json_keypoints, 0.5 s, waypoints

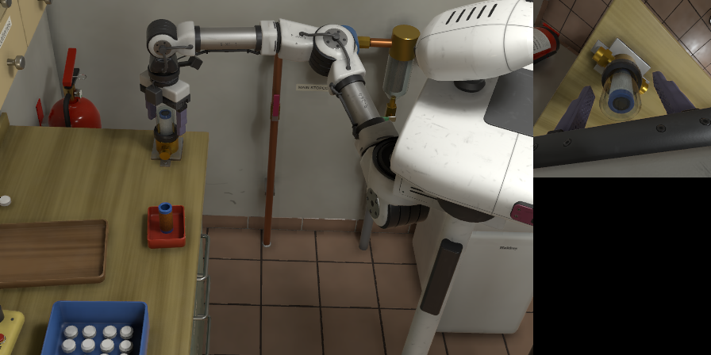R 809 -70 86, 1 0 -100, -98 22 -1, 80. Base. Camera 95 1059 1142, 28 -68 -68, -91 -41 4
{"arm": {"points": [807.1, -69.6, 206.1, 857.4, -81.0, 86.7, 759.8, -59.0, 85.5]}, "base": [0.0, 0.0, 0.000]}

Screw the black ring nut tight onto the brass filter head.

{"arm": {"points": [773.2, -63.3, 278.6, 837.6, -62.5, 165.7, 738.7, -71.6, 153.5]}, "base": [-0.2, 0.0, 0.000]}
